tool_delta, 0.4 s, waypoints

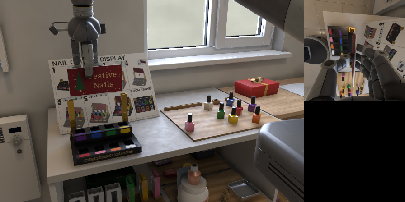R -215 196 841, -4 99 10, -34 -10 93, 0, tips 0 -11 175, 30 9 178, 0 9 178, -30 9 178. Camera 1260, 0 34 94, 100 1 0

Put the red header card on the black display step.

R500497521500500500500t500526486i500487495m500485493r500486493
